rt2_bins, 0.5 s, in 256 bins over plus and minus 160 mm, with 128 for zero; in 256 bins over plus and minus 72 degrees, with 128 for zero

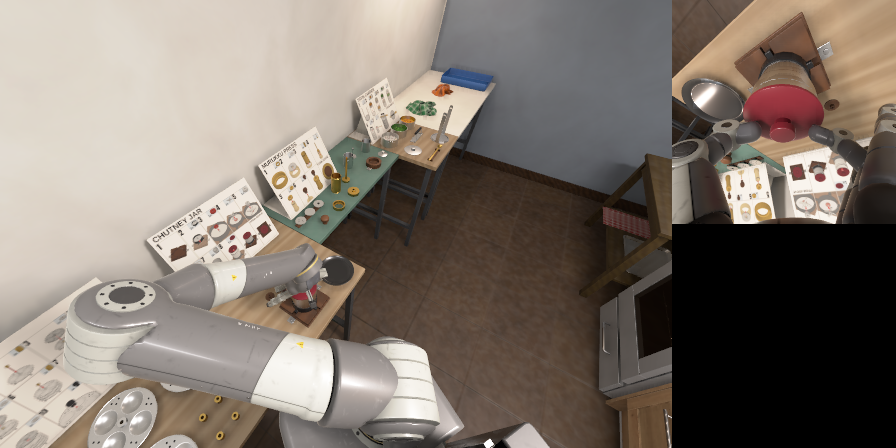R 499 17 135, 34 -3 -94, 8 100 -1, 55, tips 0 -39 159, 30 117 164, 0 40 161, -30 117 164. Base. Camera 10 123 976, 61 -30 -74, -44 -90 0

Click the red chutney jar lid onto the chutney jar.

0 139 129 174 129 129 129 168 128 135 126 128 133 123 128 122 128 128 126 130 128 128 128
